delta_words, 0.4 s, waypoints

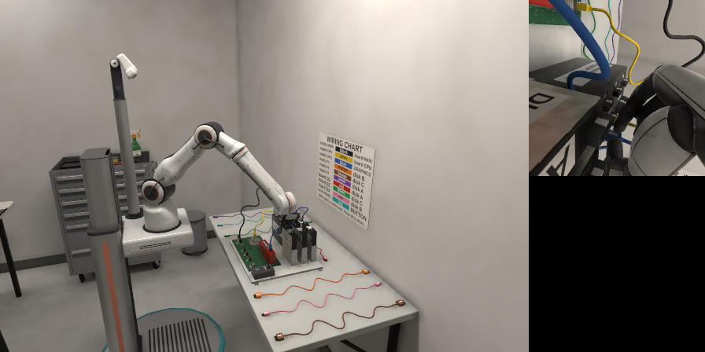R 152 661 1472, 65 55 52, -64 3 77, 2, tips 24 48 155, 26 81 156, 9 63 90, -14 59 80, -31 59 73. Base. Camera 814, 0 29 96, 100 1 0

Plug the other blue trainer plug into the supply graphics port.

R down 4 near 2 tipaway 5 ccw 1 tipright 2 close 2t503519490i503484491m500501499r500503499l501500500 B500500500
